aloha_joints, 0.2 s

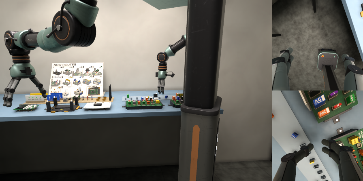R joints -39 49 98 45 -55 -93, 214 -474 76, 1 0 -100, -18 98 0, 21, tips 0 -20 145, 12 18 147, -12 19 147. L joints 24 0 69 0 -93 90, 545 237 156, 0 0 -100, 0 -100 0, 126, tips 0 75 145, 12 -74 147, -12 -74 147. Torso joints 937. Base. Camera -186 606 334, 48 -85 -21, -87 -49 -1
[0.416, 0.001, 1.203, 0.000, -1.620, 1.571, 1.00, 0.000, 0.075, 0.145, 0.012, -0.074, 0.147, -0.012, -0.074, 0.147, -0.687, 0.862, 1.702, 0.785, -0.963, -1.626, 0.17, 0.000, -0.020, 0.145, 0.012, 0.018, 0.147, -0.012, 0.019, 0.147, 0.937, 0.000, 0.000, 0.000]

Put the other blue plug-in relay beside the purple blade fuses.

[0.416, 0.001, 1.203, 0.000, -1.619, 1.570, 1.00, 0.000, 0.075, 0.145, 0.012, -0.074, 0.147, -0.012, -0.074, 0.147, -0.790, 1.006, 1.591, 0.982, -0.784, -1.490, 0.17, 0.000, -0.020, 0.146, 0.012, 0.018, 0.146, -0.012, 0.018, 0.146, 0.937, 0.000, 0.000, 0.000]
